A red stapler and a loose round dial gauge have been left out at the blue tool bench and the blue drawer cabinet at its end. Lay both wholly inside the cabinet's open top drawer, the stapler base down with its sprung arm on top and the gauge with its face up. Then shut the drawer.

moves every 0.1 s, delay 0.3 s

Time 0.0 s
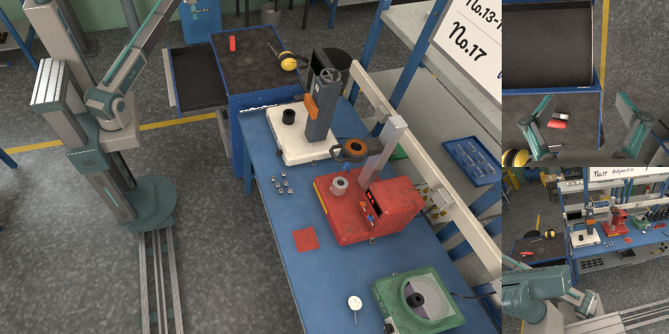C554 R406752739500600500475500597096e397701717

hold
R504501498
R510503494500498500500
R521507488500493500500
R531511482500486500500
R539513478500479500500
R543515476500472500500
R545515474500468500500
R545516474500466500500
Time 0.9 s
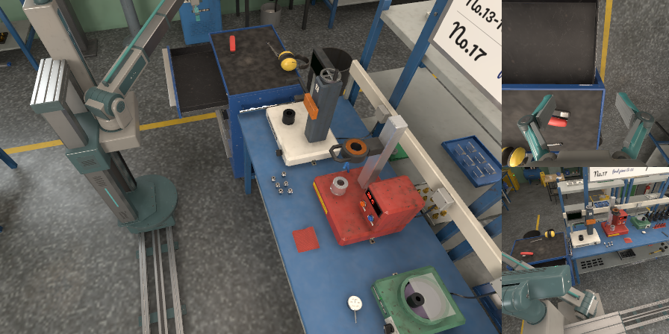C554 R413755735500600500466500594096e404704712

R546515474500466500500
R545515474500466500500
R545515474500466500500
R546515474500466499500
R546515474500466499500
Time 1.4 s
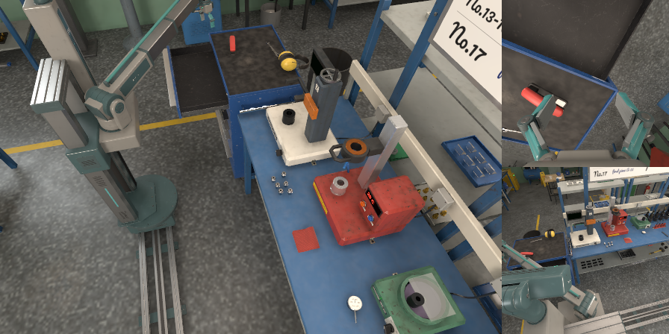C554 R431761725500600500428500569096e421710703

R546516474500466499500
R545516474500466500500
R545515474500467500500
R542514476500472500500
R537512479500479499500
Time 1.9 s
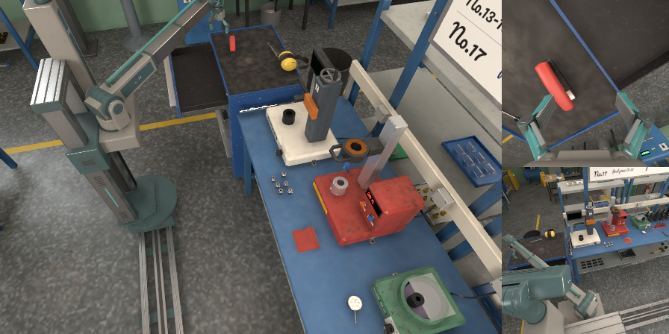C554 R450767715500600500404500528096e438715694

R528510484500487499500
R520507488
R512504493
hold
hold
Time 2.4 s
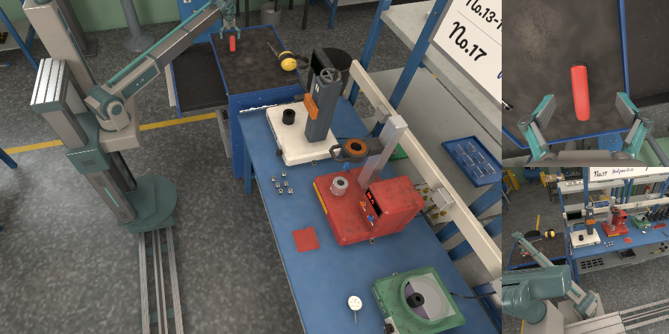C554 R466772706500600500400500495096e450719686

hold
R500501501
R500505506
R499512514
R498525522
R497537526
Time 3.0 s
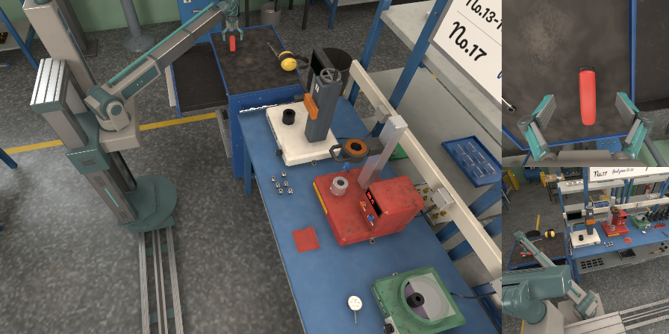C554 R468773705500600500400500494096e452720686

R497544521
R498544512500500500460
R499533504500500500460
R500521500500500500460
R500510500500500500460
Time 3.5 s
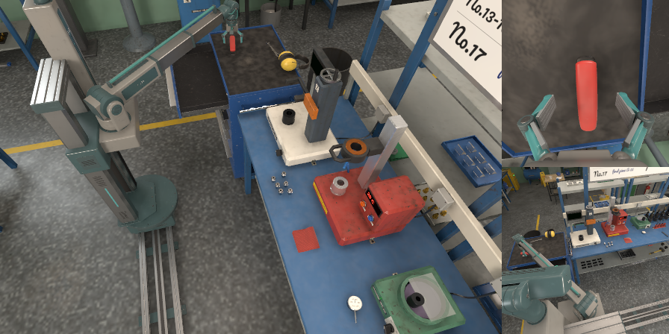C554 R467786713500600500400500494096e451732694

R500505500500500500460
R500502500500500500460
R500500500500500500460
R501500500500500500462
hold
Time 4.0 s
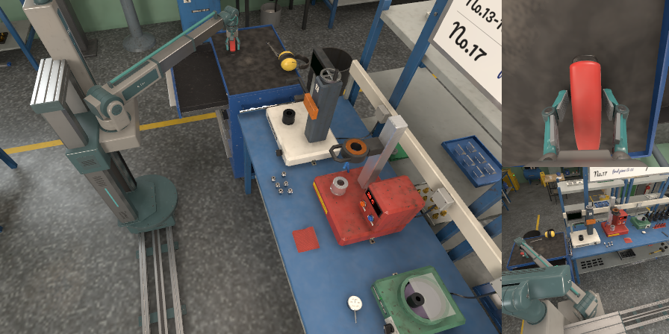C554 R467793714500600500400500494044e451737694

hold
R500500500
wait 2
R500492500
R498483499
R489470497
R478463494
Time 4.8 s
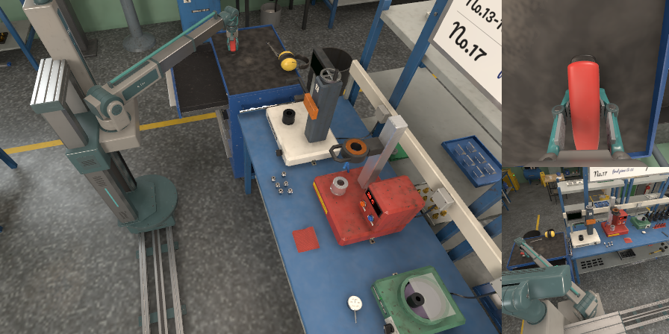C554 R467793714500600500400500494037e451737694

R461466489
R447475485
R437486482
R432493481
R431498481
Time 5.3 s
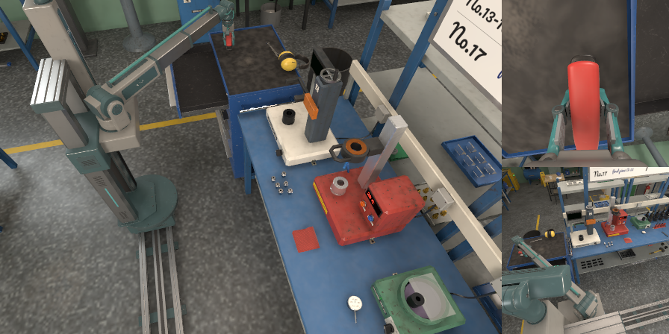C554 R456781711500600500400500494037e441727691

R431502481
R432508481
R434515481
R438526483500501501500
R445537485
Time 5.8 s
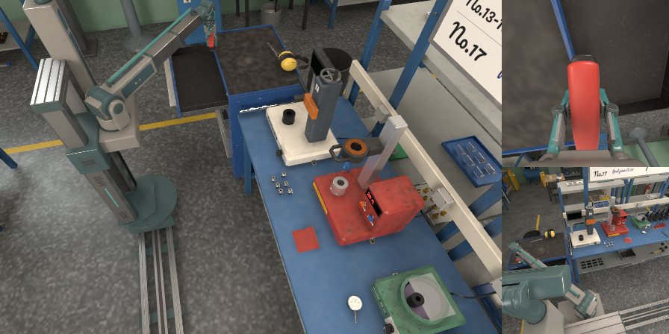C554 R428780703501600500400501494037e415726682

R455548487
R464556490
R475562493
R484563496
R492555498
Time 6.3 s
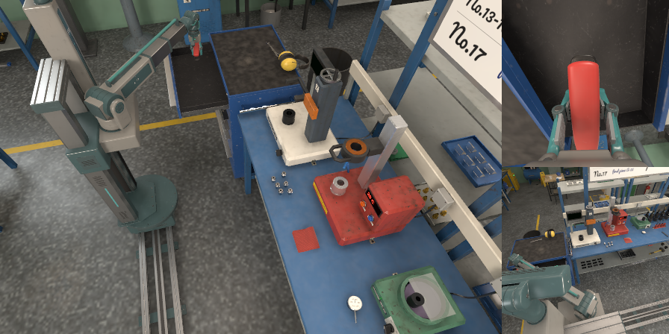C554 R407796696500600500400500495037e395740674

R497544499
R499530499
R500520499
R500511500
hold
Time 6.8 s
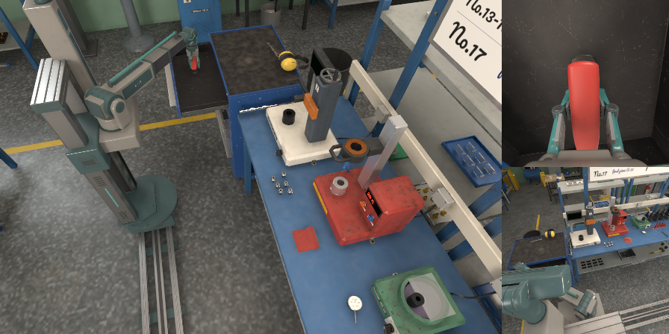C554 R403817695500600500400500495037e392759673

R500502500
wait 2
R500502500500500500520
R500500500500500500540
R500493500500500500540
R500483500500500500540
R500465499500500500540
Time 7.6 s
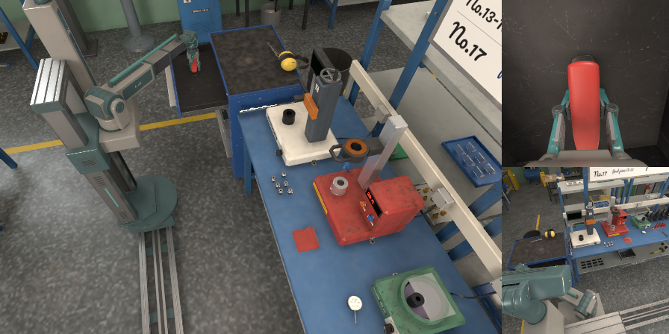C554 R403820695500600500400500495038e392761673

R500451499500500500539
R499439498500499500500
R497434496500498500500
R495433492
R493438488500498500500
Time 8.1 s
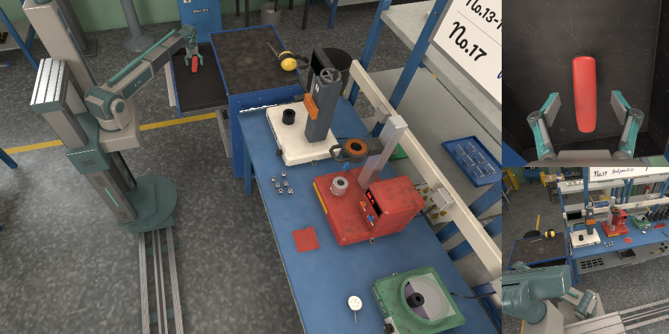C554 R403806695500600500400500495095e392749673

R492453485500498500500
R491469484
R493484488
hold
hold
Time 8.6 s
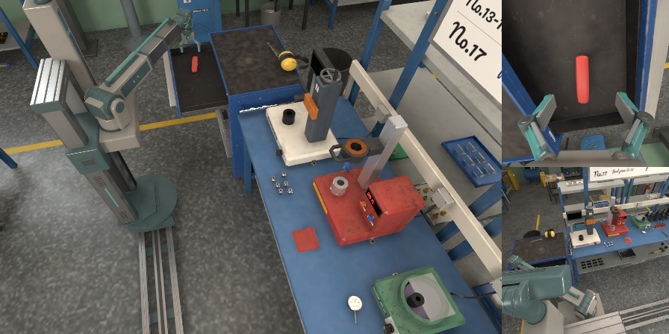C554 R400783691500600500400500492096e389729668

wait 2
B500499499
B500495496
R500500499 B500489490
B500483485
B500477480
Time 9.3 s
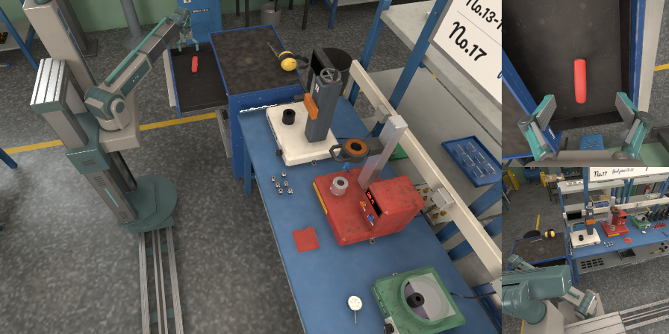C554 R400781689500600500400500492096e389728666

B501471476
B502466471
B502461467
B503456463
B506451459
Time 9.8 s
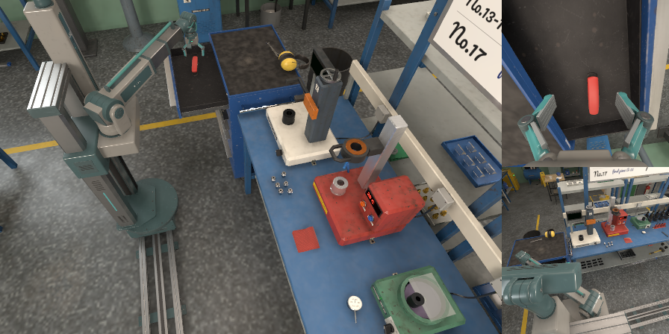C554 R413781670500600500400500499096e403728646

B508446455
B510442452
B513439450
B516437448
B519434446
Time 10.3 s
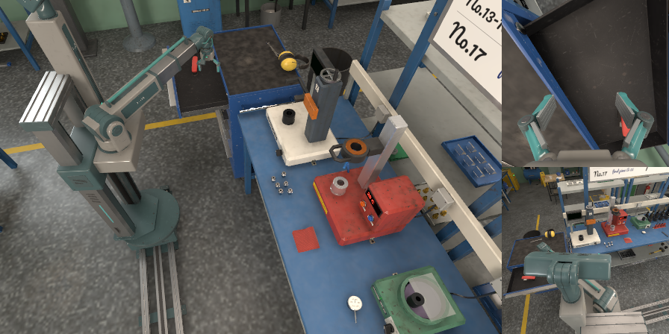C554 R442781628500600500401500515096e429728603

B522433445
B526433444
B529434443
B532435443
B534437443
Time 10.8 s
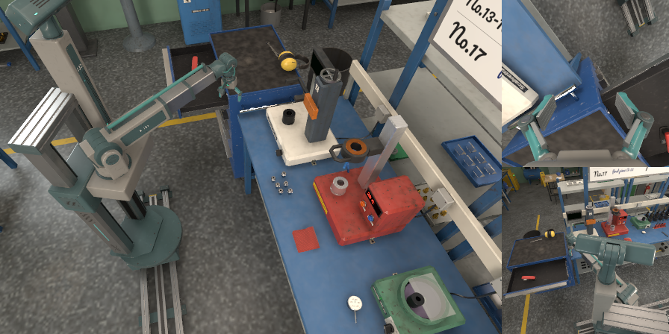C554 R475781564500600500406500534096e459728542

B536439444
B538443446
B539447448
B539451450
B538455452
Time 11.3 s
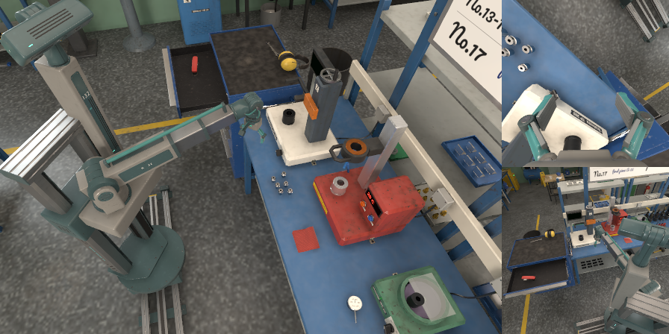C554 R505781493500600500416500554096e485728475

B536460455
B535465459
B533469463
B530473466
B526478470
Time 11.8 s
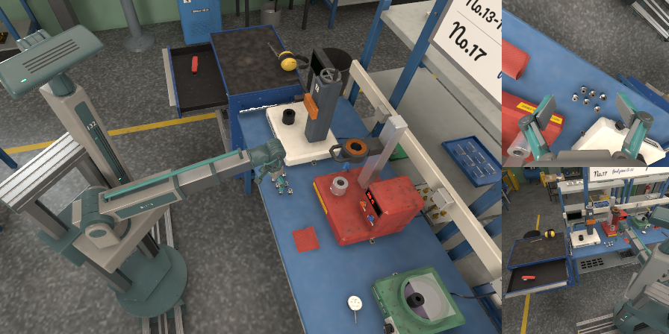C554 R523781430500600501427500568096e501728419

B522482475
B518486480
B514490485
B509494490
B505497495
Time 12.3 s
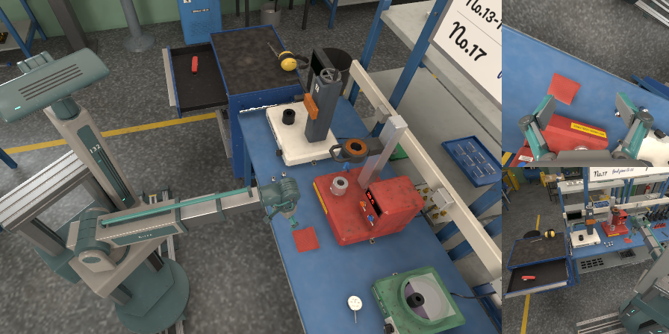C554 R532781391500600500435500576096e508728385

hold
hold
R501500499
R506500495
R513500488
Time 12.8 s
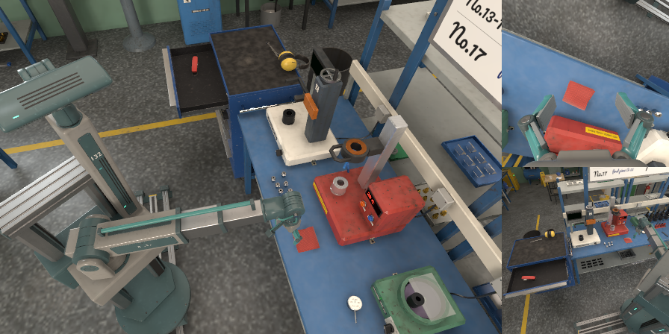C554 R533781383500600500437500578096e509728379

R525500478500499500500
R536500469
R545500461500498500500
R550500456500497500500
R552500454500497500500
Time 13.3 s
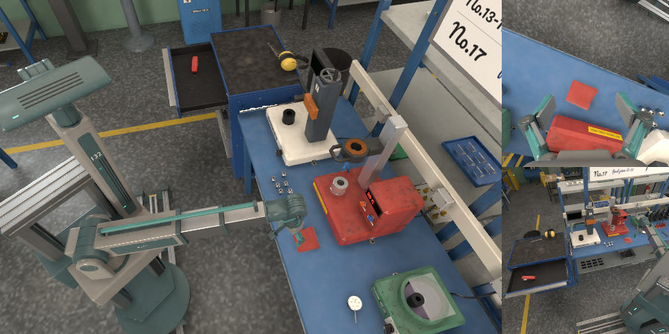C554 R538781378500600500437500577096e515728374

R553500453500496500500
R553501452
R553501453500497500500
R553501453500497499500
R553502453499496499500
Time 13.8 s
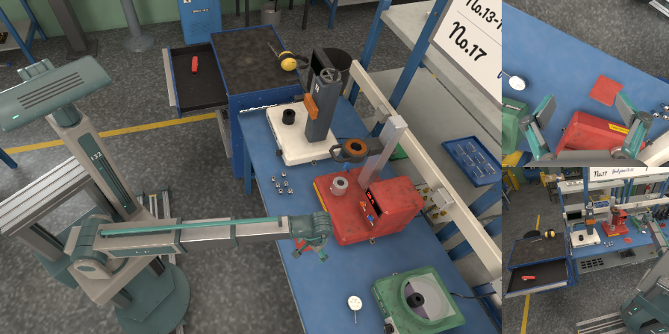C554 R559781361500600501434499575096e537727358

R553505453499496499500
R552510454499496500500
R551518455500497500500
R547527458500497500500
R540539465500497500500
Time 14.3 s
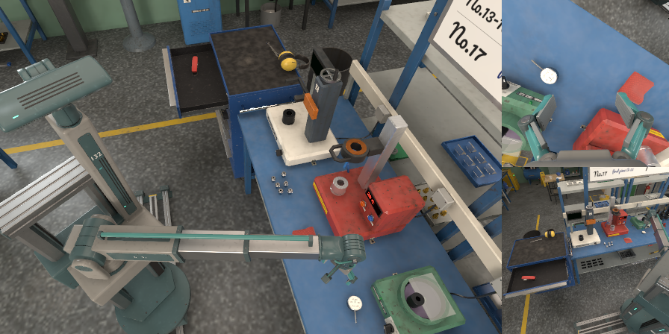C554 R581782341500600500430500571096e559729342

R531547473500497500500
R520547483
R510542491
R503531496499499499500
R500521499
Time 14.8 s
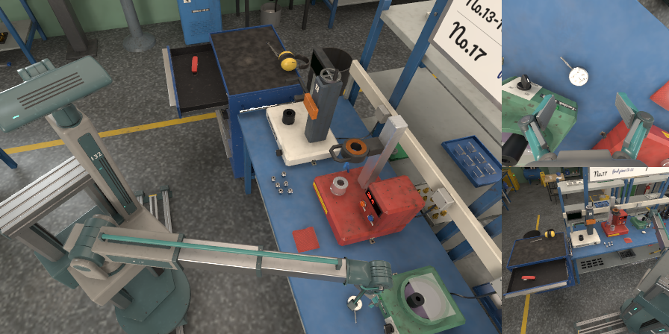C554 R598796327499600501427499568096e575742329

R500511499
R500506500
hold
R500501500
hold
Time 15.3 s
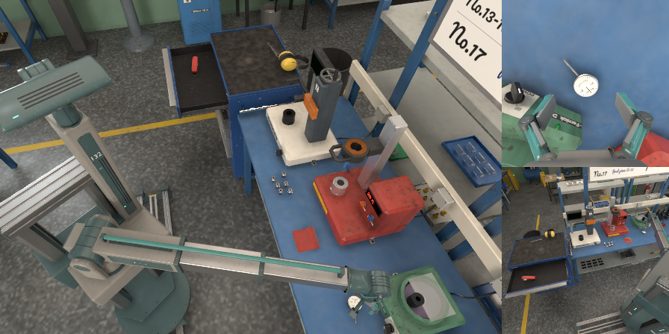C554 R600807325500600500426500567096e575750329

hold
R500508501
R501518501
R501530502
R501536502500500500460
R500530501500500500460
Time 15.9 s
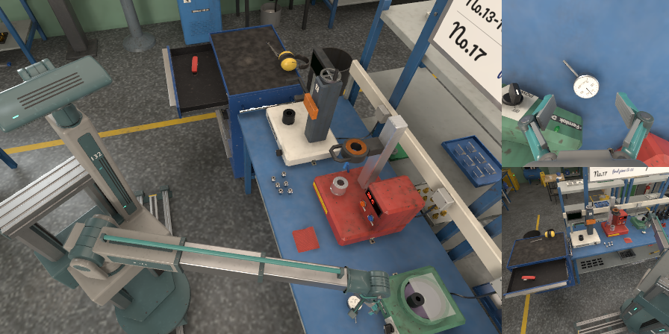C554 R600809325500600500426500567096e575752329

R500521501500500500460
R500510500500500500460
R500504500500500500460
R500502500500500500460
R500501500500500500490
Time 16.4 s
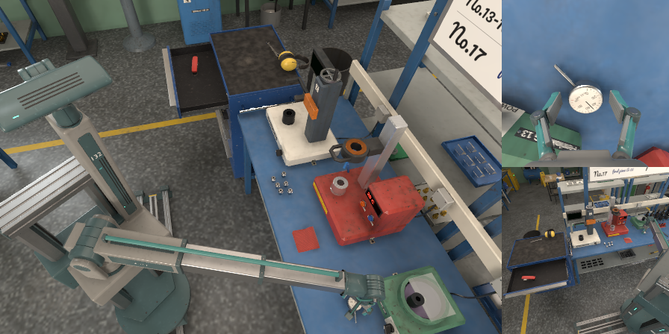C554 R600820326500600500426500567065e575761329

R500501500500500500490
R500501500500500500490
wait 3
R500493500
R500483500
R499466501
R497451504500501500500
R493437511500506500500
